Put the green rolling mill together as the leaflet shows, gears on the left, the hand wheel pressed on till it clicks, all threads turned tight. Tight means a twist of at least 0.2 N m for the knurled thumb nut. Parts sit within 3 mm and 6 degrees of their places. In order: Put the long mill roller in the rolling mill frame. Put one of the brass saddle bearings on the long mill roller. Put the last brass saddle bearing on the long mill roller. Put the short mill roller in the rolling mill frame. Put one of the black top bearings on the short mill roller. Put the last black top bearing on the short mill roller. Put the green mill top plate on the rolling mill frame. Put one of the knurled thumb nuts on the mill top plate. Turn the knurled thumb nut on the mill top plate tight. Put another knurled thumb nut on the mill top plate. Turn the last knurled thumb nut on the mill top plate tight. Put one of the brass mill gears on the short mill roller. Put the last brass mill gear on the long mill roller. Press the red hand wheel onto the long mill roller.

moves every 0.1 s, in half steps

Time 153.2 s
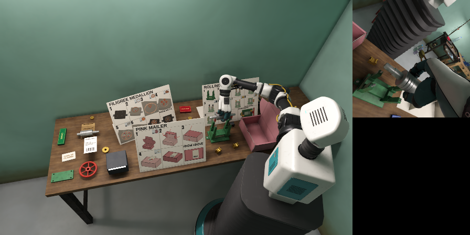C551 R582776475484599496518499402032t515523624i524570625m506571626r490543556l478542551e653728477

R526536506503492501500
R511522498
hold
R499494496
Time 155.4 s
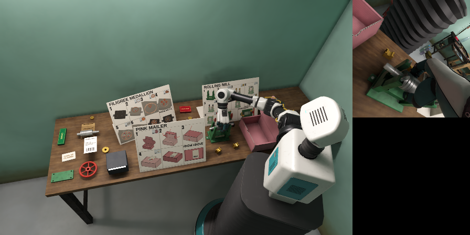C551 R585805476489599497520500402032t515523624i524570625m506571626r490543556l478542551e649747468

hold
hold
R501494497
R501500497
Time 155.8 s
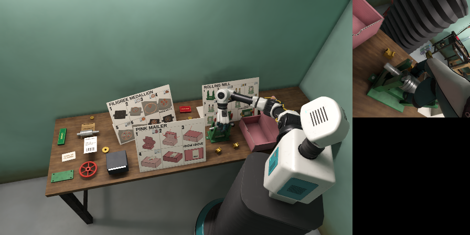C551 R585805476489599498520500402032t515523624i523570625m506571626r490543556l478542551e649747468

R501504497
R499502498
R498498497
R495492496
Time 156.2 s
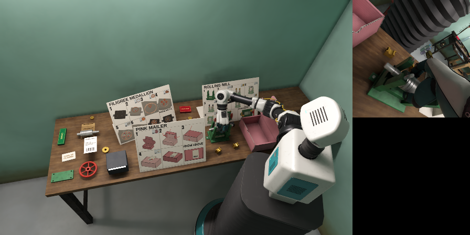C551 R584807476489599498520500402032t515523624i523570625m506571626r490543556l478542551e648748467

R498492497
R498494497499500503500
R501498497499500506500
R503502498498500508500
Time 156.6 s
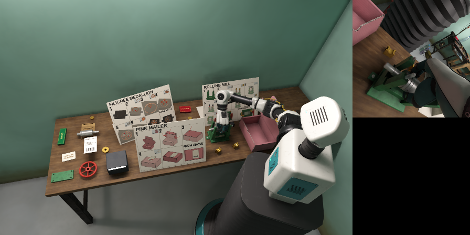C551 R584808476487599497520499402032t515523624i523570625m506571626r490543556l478542551e648749467

R503510498500500510500
R504516499500500510500
R503516498
R503512498
